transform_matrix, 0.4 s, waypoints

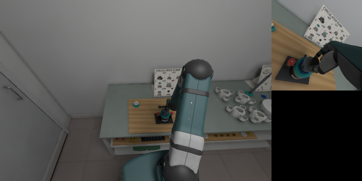R 506 -199 934, 0 0 -100, 90 -43 0, 14, tips 12 27 125, 17 67 125, 6 44 76. Camera 18 159 1739, 67 -12 -73, -18 -98 0
matrix: 0.433 0.901 -0.002 0.506 0.901 -0.433 -0.001 -0.199 -0.002 -0.001 -1.000 0.934; gripper: 0.014; thumb: 0.012 0.027 0.125; index: 0.017 0.067 0.125; middle: 0.006 0.044 0.076

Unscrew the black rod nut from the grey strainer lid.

matrix: 0.430 0.903 -0.002 0.507 0.903 -0.430 -0.002 -0.198 -0.002 -0.002 -1.000 0.934; gripper: 0.020; thumb: 0.012 0.023 0.125; index: 0.017 0.073 0.125
